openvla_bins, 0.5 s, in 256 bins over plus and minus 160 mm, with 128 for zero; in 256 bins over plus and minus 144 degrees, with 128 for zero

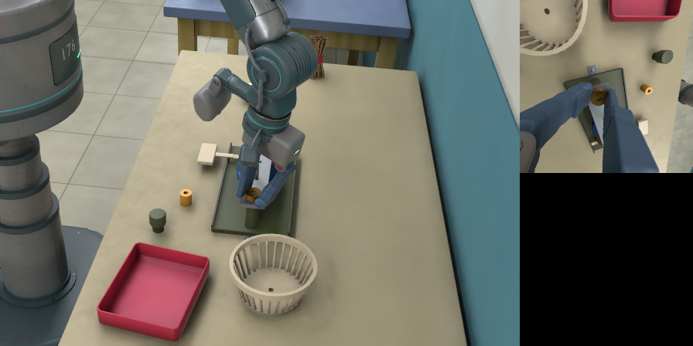R -20 26 1108, -21 71 67, -80 -52 30, 23. Camera 771, 5 -80 -60

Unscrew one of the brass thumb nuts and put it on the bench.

128 134 119 131 83 94 0
